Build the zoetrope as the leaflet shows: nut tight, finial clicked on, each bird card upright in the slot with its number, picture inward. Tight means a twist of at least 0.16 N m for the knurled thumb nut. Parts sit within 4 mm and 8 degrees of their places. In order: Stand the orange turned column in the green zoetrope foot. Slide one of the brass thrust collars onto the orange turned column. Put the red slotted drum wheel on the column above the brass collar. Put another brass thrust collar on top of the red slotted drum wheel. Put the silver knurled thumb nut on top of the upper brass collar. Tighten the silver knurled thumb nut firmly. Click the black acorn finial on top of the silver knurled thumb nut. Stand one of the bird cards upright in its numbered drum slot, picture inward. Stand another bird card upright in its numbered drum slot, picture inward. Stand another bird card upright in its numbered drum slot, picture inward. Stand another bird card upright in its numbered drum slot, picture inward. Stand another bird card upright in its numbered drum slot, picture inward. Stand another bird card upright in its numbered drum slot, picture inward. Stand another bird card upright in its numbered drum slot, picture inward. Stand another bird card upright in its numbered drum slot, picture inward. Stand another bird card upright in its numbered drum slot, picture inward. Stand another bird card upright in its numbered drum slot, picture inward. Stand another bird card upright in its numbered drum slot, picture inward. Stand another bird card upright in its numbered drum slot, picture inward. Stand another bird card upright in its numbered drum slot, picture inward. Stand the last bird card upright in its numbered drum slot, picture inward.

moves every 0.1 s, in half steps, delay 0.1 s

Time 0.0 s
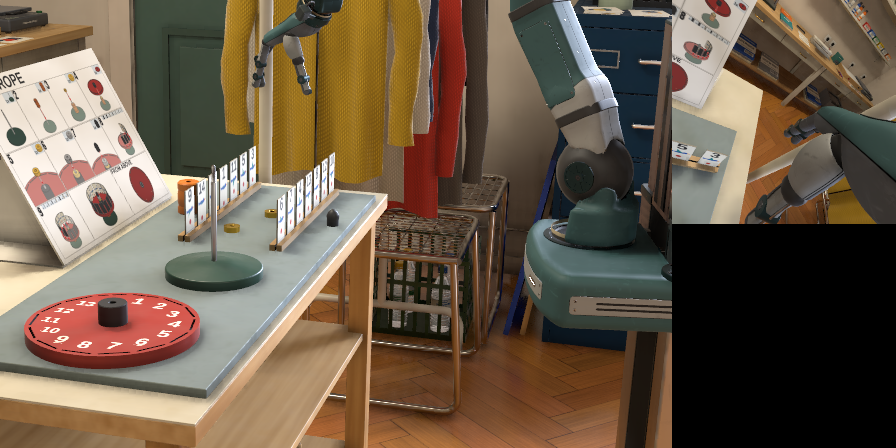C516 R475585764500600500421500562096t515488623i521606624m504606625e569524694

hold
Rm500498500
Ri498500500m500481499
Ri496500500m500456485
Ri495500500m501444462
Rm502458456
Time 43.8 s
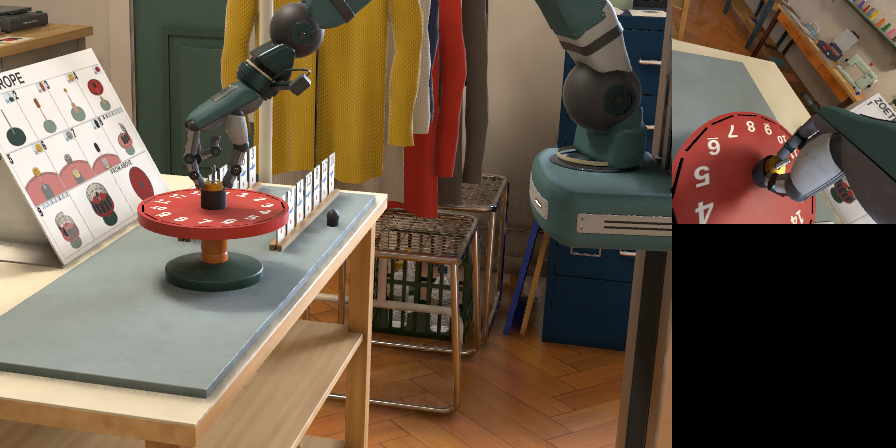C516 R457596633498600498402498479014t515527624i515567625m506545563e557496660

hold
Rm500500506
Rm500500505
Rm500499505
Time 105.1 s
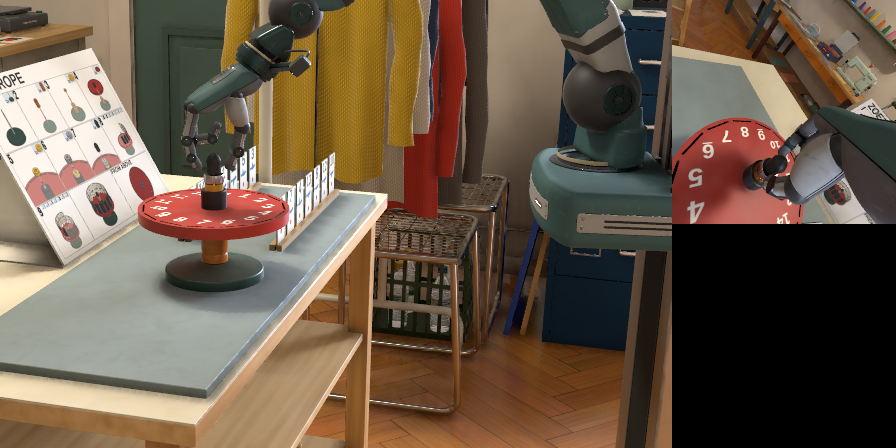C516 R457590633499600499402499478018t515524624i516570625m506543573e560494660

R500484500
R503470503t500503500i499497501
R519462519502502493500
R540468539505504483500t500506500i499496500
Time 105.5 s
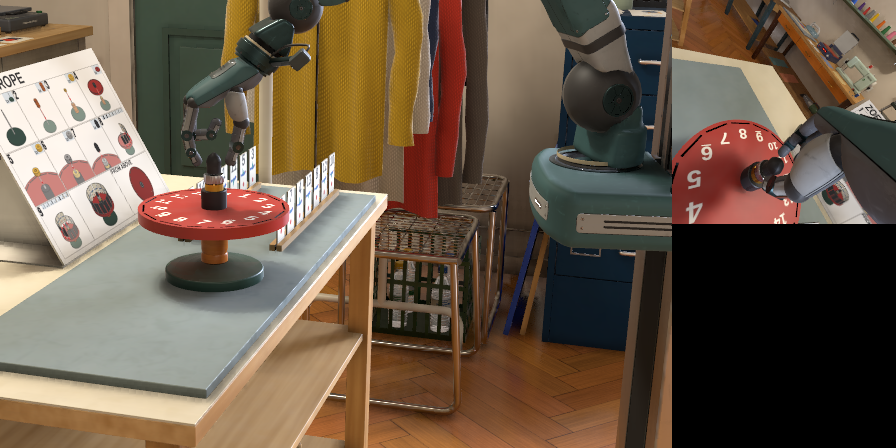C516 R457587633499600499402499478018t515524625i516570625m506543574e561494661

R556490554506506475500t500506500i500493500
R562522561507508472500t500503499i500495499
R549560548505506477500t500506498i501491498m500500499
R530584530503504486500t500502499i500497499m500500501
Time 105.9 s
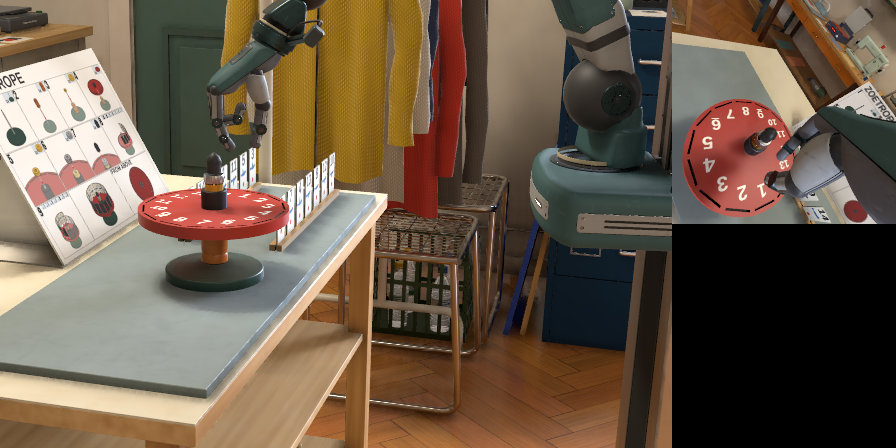C516 R470587644515599503403516484008t515530624i515563625m506543574e566491664

R512580515502502493500t501506499i501494499m500500499
R505560507t501509498i501492498m500500497
R501538504t501511497i502490497
R501522502t500497501i500503501m500500502
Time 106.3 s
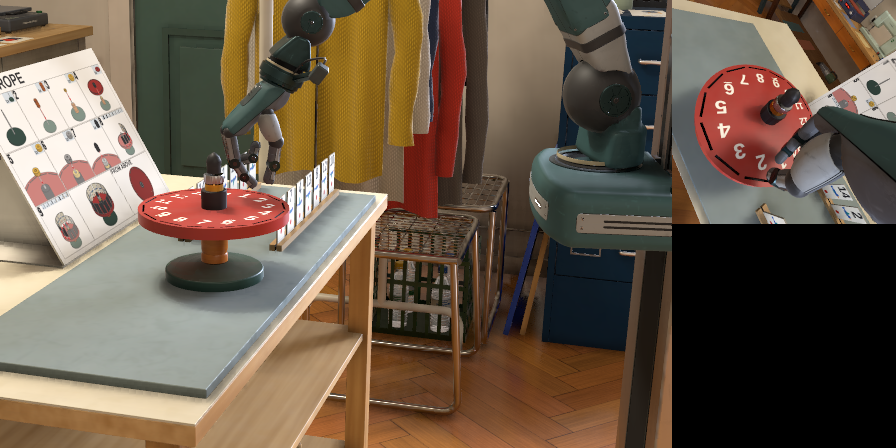C516 R473601646520598503403520485000t516538622i517554623m506543572e561494664

R500510500i499508503m500500502
Rt499493502m500500502
Ri498507502m500501501
Ri498507502
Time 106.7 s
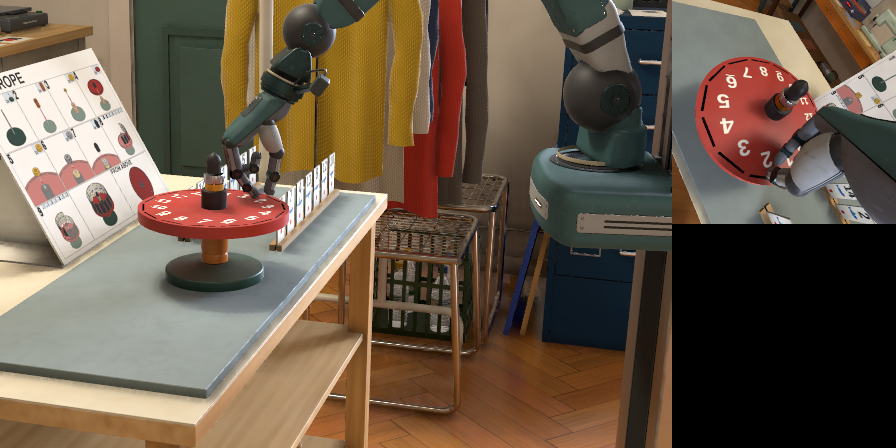C516 R473603646520598503403520485000t516534624i517556624m506543573e560494664

R498504501i498507502
R495504504500502500500i499508502
R488504509i498509502
R476504515500504500500
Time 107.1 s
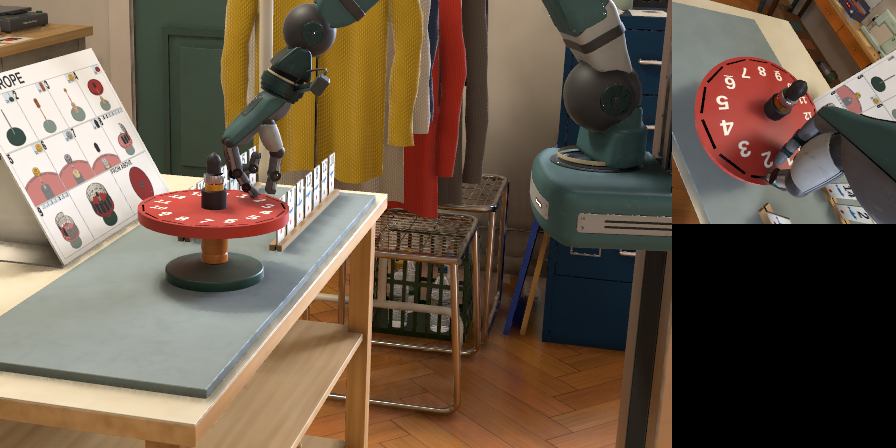C516 R472603647520598503403520485003t515533624i516557625m506544574e560494664

R463504520500506500500i498510502
R450504520500506500500
R438504518500504500500i498510501
R432506505i498510501
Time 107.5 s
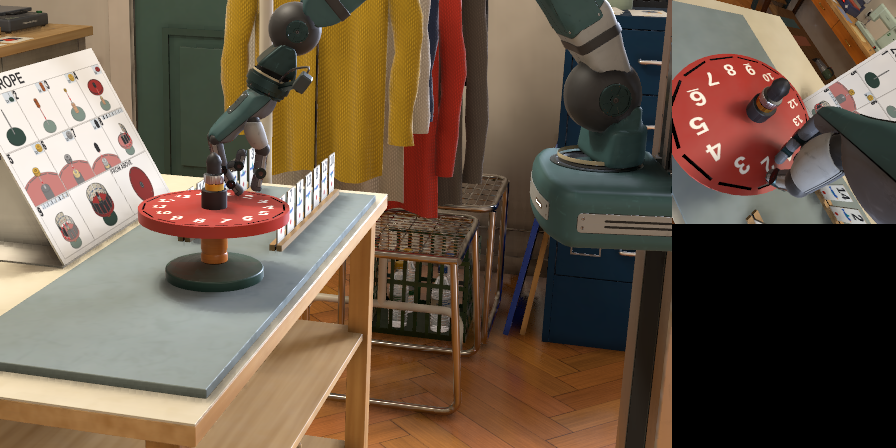C516 R464603650519598502403520489004t515533624i516560625m506544574e553498665

R430506493
R433506479500498500500
R440506469500496500500
R448506457500492500500i499506502
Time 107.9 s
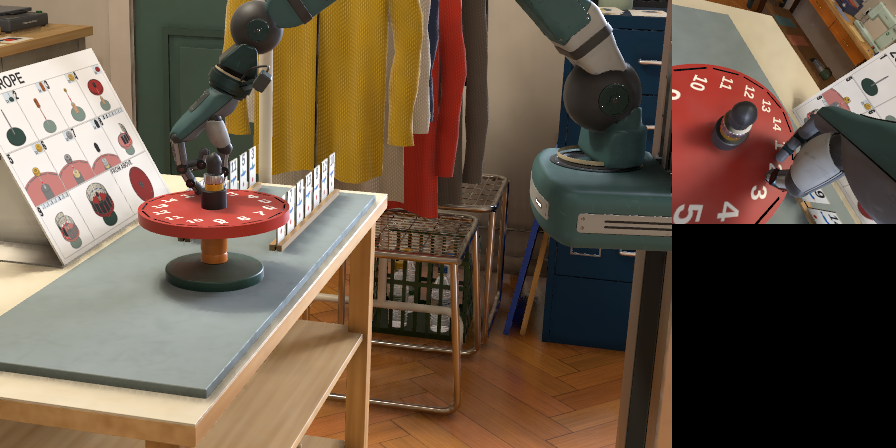C516 R450603648520598502403520488006t515533624i515562625m506544574e544505663

R458506447500492500500
R471506449500492500500
R481506454500492500500
R490506467500494500500
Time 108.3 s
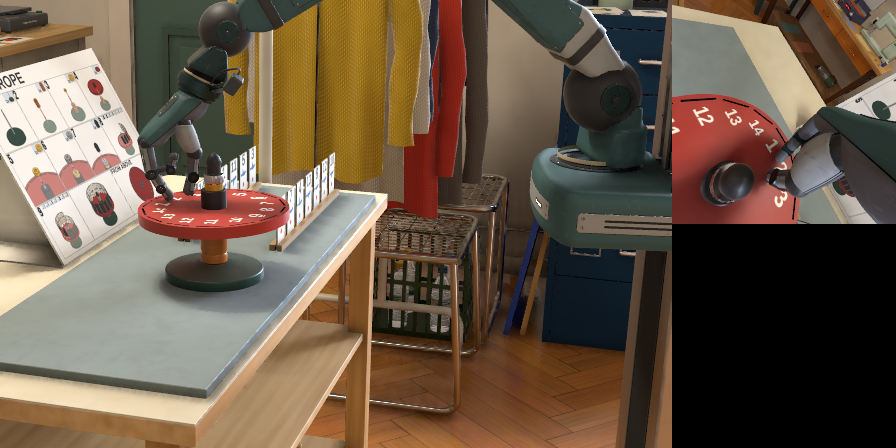C516 R443603640519598503403520484005t515533624i515561626m506544574e540509660

R496506478
R498506488
hold
hold
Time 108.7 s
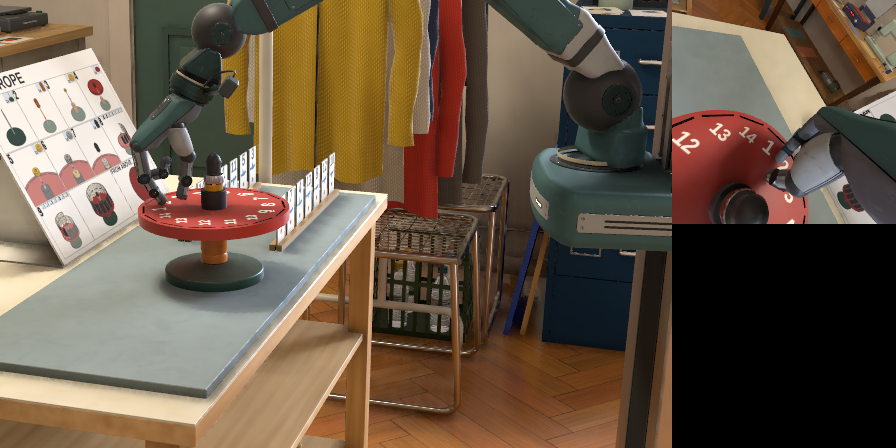C516 R442603635519598504404519481005t515533624i515561626m506544574e538511658

hold
R500492500
R501476502
R502456518500502500500
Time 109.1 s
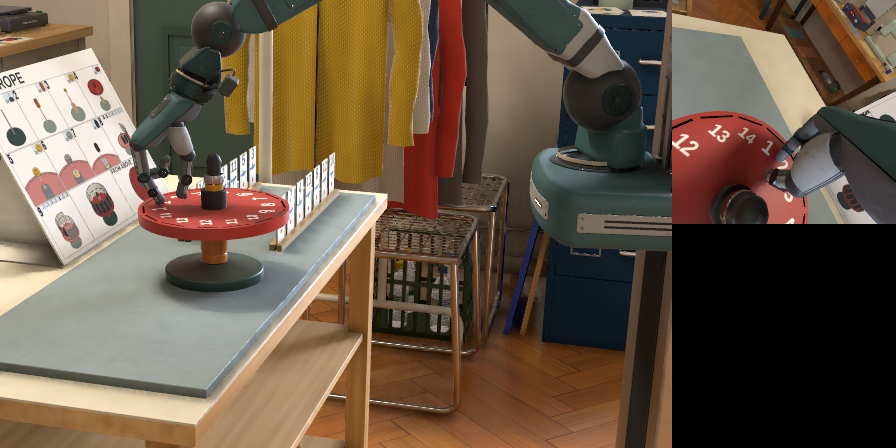C516 R442601634519598504404520481007t515533624i515566627m506544574e539511658

R505444543501506502500i500496499
R509460571499512504500i501494499
R512486593500516506500
R513504606500518506500
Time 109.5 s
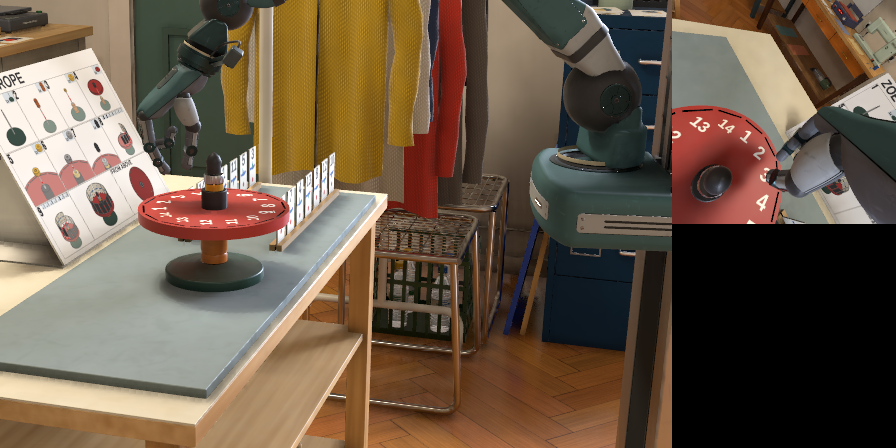C516 R443593645517598502402517487006t515533624i515563626m506544574e543506661

R514508610500520506500
R514514610500520506500
R514518610501518508500
R514522610501518508500
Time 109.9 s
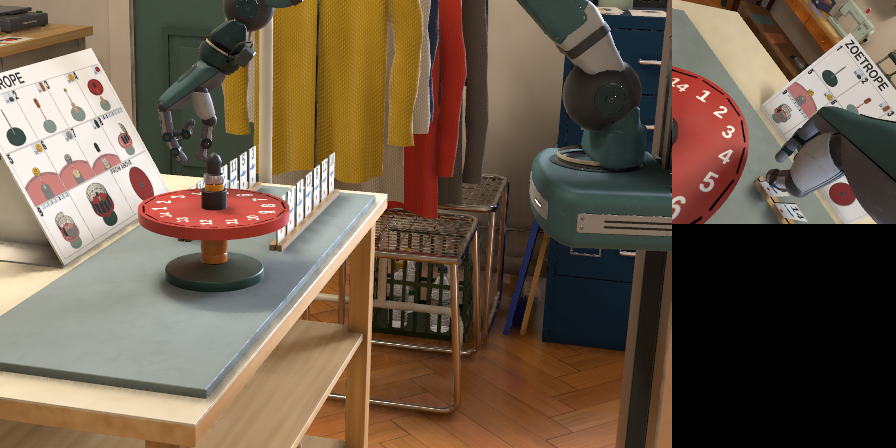C516 R446595666513599500401513500005t515533624i516561626m506544574e547502669

R514520610501520508500
R514522610500520506500
R514522610502520506500
R514524610502518506500
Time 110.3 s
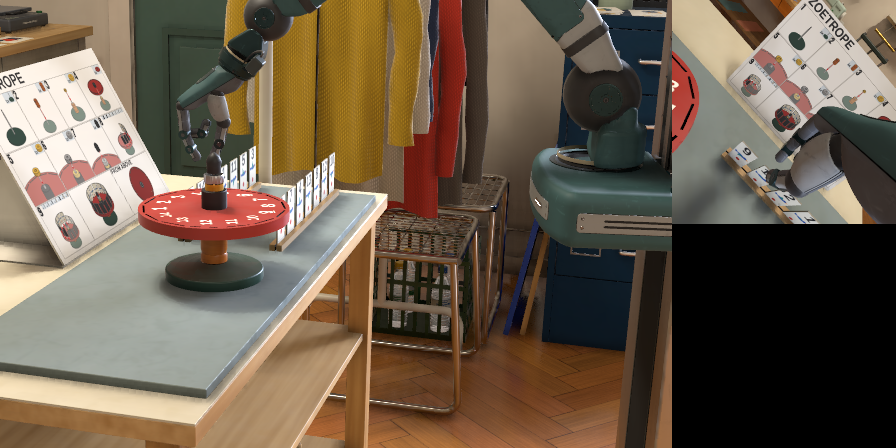C516 R449600688507600499401507514005t515533624i516561626m506544574e549501676

R513522608503518508500
R514522603503518508500
R514522597503518508500
R512522574502512506500
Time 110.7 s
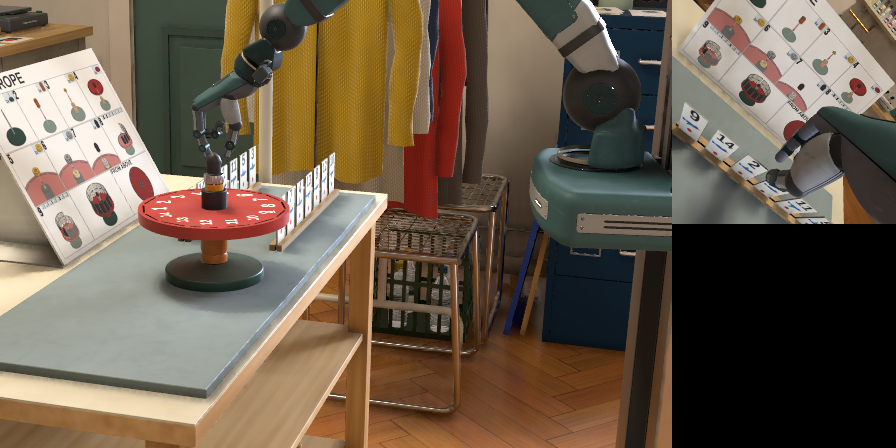C516 R452605711502600500404502529005t515533624i516561626m506544574e549502685

R507518549501508502500
R504510524
hold
hold
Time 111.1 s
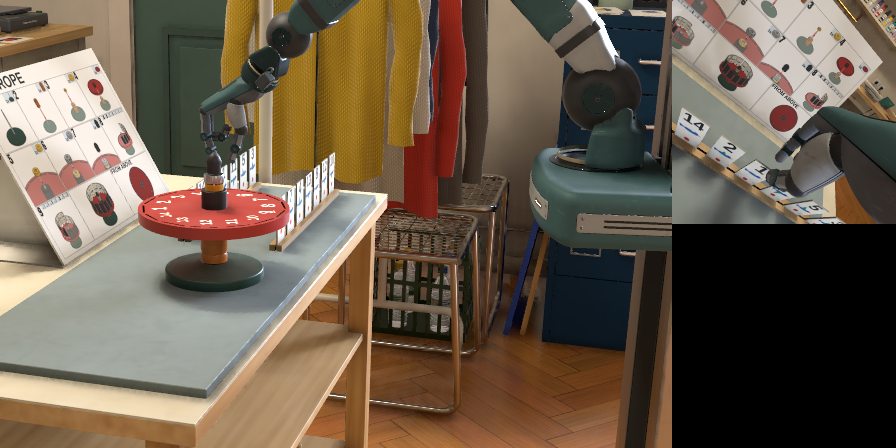C516 R453607717501600500405501532005t515533624i516561626m506544574e548503687

R501500502501500502500
hold
hold
R500512500
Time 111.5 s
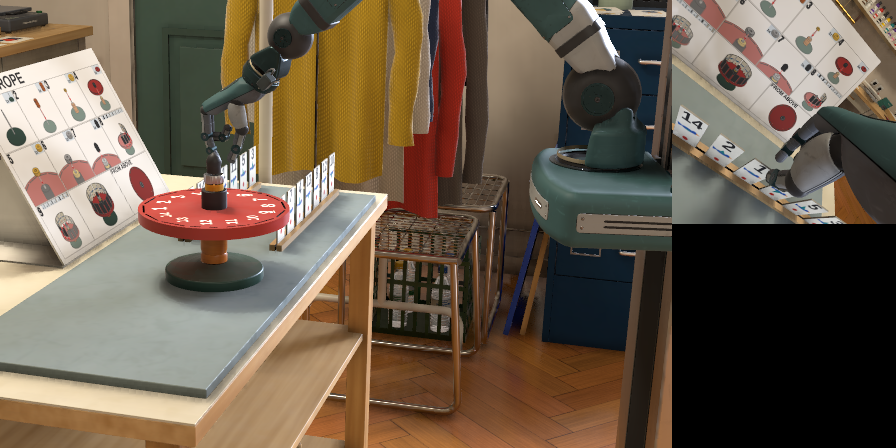C516 R453607718500600501405500533005t515533624i516561626m506544574e549503688

R500528500
R500536500
R500534500t500503501i501493500
R500522500
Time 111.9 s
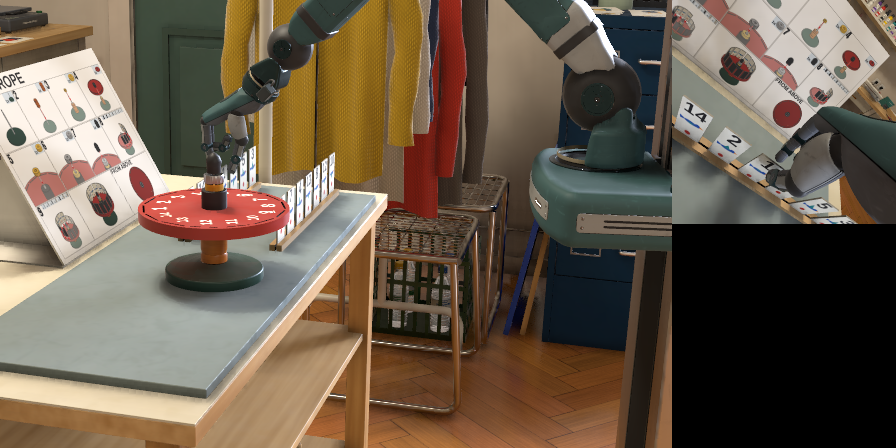C516 R453614718500600501405500533004t515533624i516560626m506544574e546506688

Rt500504500i501492499
R500502500t500506500i501494499
R500500500t500506499
Rt500505500
